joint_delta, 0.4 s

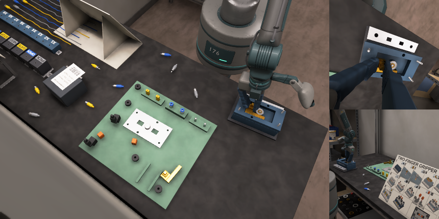R joints -26 27 123 24 27 0, 424 245 81, -1 20 -98, -8 98 20, 15. Torso joints 220. Base. Camera 948 195 810, -41 -27 -87, -53 85 -1

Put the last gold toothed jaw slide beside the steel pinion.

R499484498486516517500
